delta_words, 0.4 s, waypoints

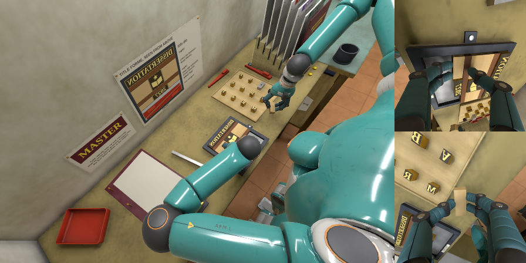R 288 670 528, -9 99 5, 99 9 -13, 15, tips 0 -16 144, 12 16 146, -12 16 146. L 90 700 309, -7 94 33, -73 -27 63, 27, tips 0 23 145, 12 -22 146, -12 -22 146. Base. Camera 740, -7 85 52, 100 8 0

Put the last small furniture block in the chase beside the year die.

R left 60 up 2 near 36 tipaway 3 cw 14 tipleft 7 close 15t500528485i500478490m500477490 L right 3 up 10 near 2 open 1t500500500i500500500m500500500 B500500500
